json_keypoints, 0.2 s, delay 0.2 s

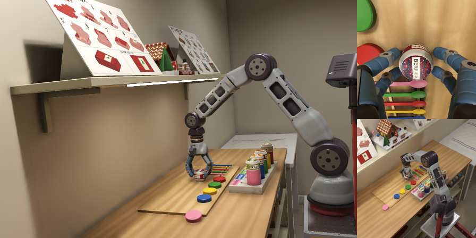R 855 -91 46, 0 0 -100, 100 0 0, 51, tips 19 -33 147, 18 34 147, -18 34 146, -18 -34 147. Base. Camera 376 1289 467, 37 -92 -11, -93 -37 -9
{"arm": {"points": [855.3, -90.2, 166.3, 819.5, -90.7, 46.3, 890.9, -90.8, 46.3], "thumb": [18.6, -33.0, 146.9], "index": [18.4, 34.3, 146.9], "middle": [-18.4, 34.2, 146.3], "ring": [-18.4, -34.2, 146.7]}, "base": [0.0, 0.0, 0.000]}

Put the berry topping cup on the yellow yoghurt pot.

{"arm": {"points": [855.2, -90.2, 162.5, 827.6, -90.8, 42.5, 882.9, -90.8, 42.5], "thumb": [18.6, -24.1, 146.9], "index": [18.4, 25.7, 146.9], "middle": [-18.4, 26.6, 146.4], "ring": [-18.4, -26.5, 146.8]}}
